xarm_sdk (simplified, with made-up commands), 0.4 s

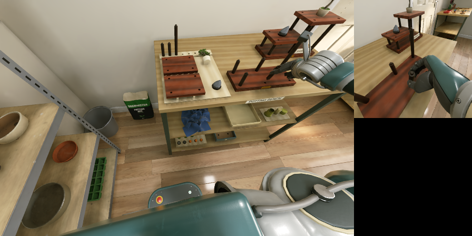R 508 -566 916, 60 16 -79, 27 -96 1, 12, tips 15 31 124, 24 58 125, 6 59 126, -10 43 57, -22 41 52. Base. Camera 119 -20 1302, 52 -10 -85, -20 -98 0
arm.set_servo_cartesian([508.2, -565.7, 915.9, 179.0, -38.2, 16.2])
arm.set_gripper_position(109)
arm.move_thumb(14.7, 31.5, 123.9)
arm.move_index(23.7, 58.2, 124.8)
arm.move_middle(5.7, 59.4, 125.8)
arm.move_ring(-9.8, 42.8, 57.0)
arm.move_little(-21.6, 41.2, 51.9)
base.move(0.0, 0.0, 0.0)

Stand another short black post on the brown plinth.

arm.set_servo_cartesian([511.6, -565.7, 912.1, 178.9, -33.7, 16.4])
arm.set_gripper_position(0)
arm.move_thumb(14.7, 38.9, 122.0)
arm.move_index(23.1, 56.0, 124.2)
arm.move_middle(6.3, 55.3, 124.3)
arm.move_ring(-9.8, 42.8, 56.1)
arm.move_little(-21.6, 42.1, 51.0)
